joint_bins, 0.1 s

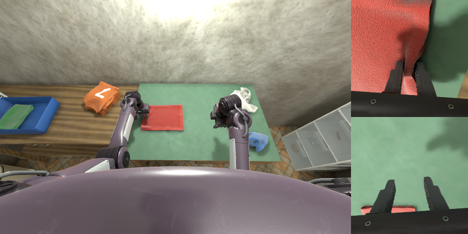R joints -4 -5 6 109 -27 -98 -71, 448 -215 152, 14 0 -99, -99 0 -14, 44. L joints 24 -3 7 54 -4 -78 -1, 561 204 16, 1 -11 -99, 0 99 -11, 19. Torso joints 845. Base. Head 0 60. Camera 120 -1 780, 50 0 -87, 0 -100 0

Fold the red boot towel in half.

128 128 128 128 128 128 128 101 128 128 127 128 129 128 129 26 128 128 128 128 128 128
